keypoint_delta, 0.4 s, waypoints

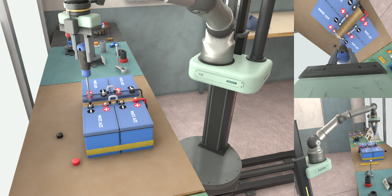R -185 266 710, 0 100 0, 89 0 -46, 31. Camera 1312, 0 50 87, 100 1 0

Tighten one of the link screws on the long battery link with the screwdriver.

R499495499527500481477499522
